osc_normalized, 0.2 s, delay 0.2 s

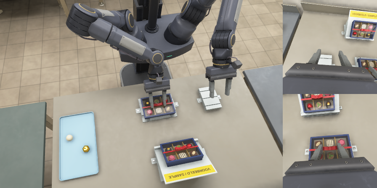R 509 -112 49, 66 -2 -75, -3 -100 0, 49. L 558 136 147, 67 -3 -74, -4 -100 1, 60. Camera 827 -289 851, -43 12 -89, 22 97 3

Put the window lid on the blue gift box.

[-0.001, 0.000, -0.007, 0.000, 0.000, 0.000, 0.19, 0.000, 0.000, 0.000, 0.000, 0.000, 0.000, -0.08]
